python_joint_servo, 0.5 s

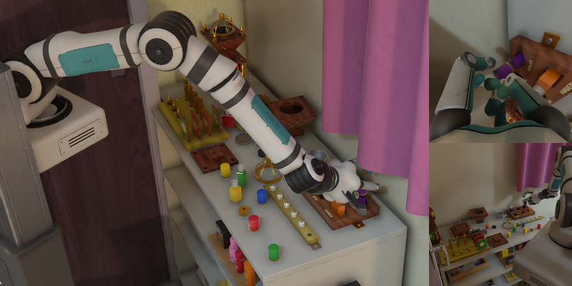R joints 63 68 75 -91 -44 -59, 545 -570 87, 81 -7 -58, -9 96 -24, 31, tips 0 -27 146, -21 7 87, -10 -14 112, -15 21 147, -39 -13 146. Torso joints 766. Base. Camera -594 -1286 1115, 57 61 -55, 69 -72 -8
arm.servo_j([1.099, 1.181, 1.305, -1.590, -0.763, -1.032])
arm.gripper.move(0.031)
arm.move_thumb(0.000, -0.027, 0.146)
arm.move_index(-0.021, 0.007, 0.087)
arm.move_middle(-0.010, -0.014, 0.112)
arm.move_ring(-0.015, 0.021, 0.147)
arm.move_little(-0.039, -0.013, 0.146)
torso.move(0.766)
base.move(0.000, 0.000, 0.000)

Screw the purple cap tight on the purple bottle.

arm.servo_j([1.164, 1.490, 0.735, -1.943, -1.218, -0.873])
arm.gripper.move(0.033)
arm.move_index(-0.020, 0.007, 0.093)
arm.move_middle(-0.012, -0.016, 0.105)
arm.move_ring(-0.016, 0.021, 0.147)
